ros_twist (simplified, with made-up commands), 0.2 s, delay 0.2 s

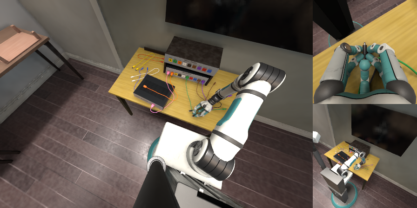R 407 2 774, -59 41 -69, 80 16 -58, 19, tips 0 -22 147, 21 -7 146, 7 8 145, 12 -17 93, -9 -4 145. Base. Camera -1 209 1637, 39 16 -91, 37 -93 0

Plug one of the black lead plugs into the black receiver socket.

twist: {linear: {x: 0.000, y: 0.000, z: 0.000}, angular: {x: 0.00, y: 0.00, z: 0.00}}
gripper: {position: 0.003}
thumb: {thumb_x: 0.000, thumb_y: 0.000, thumb_z: 0.000}
index: {index_x: 0.000, index_y: 0.000, index_z: 0.000}
middle: {middle_x: 0.002, middle_y: 0.007, middle_z: 0.002}
ring: {ring_x: 0.000, ring_y: 0.000, ring_z: 0.000}
little: {little_x: 0.000, little_y: 0.000, little_z: 0.000}
cmd_vel: {linear: {x: 0.000, y: 0.000}, angular: {z: 0.00}}
